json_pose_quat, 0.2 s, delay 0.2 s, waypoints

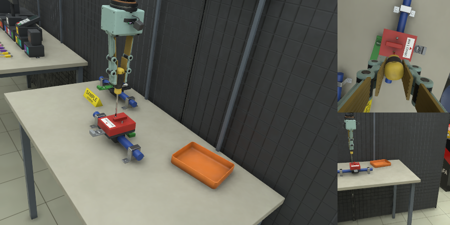R 891 -491 269, 0 0 -100, -100 -7 0, 32. Base. Camera 367 -1287 651, 63 62 -47, 75 -65 16
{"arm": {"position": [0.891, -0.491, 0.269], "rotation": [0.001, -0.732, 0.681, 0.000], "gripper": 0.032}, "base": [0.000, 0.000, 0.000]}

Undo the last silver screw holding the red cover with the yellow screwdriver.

{"arm": {"position": [0.892, -0.491, 0.267], "rotation": [0.001, -0.918, 0.395, -0.001], "gripper": 0.000}}
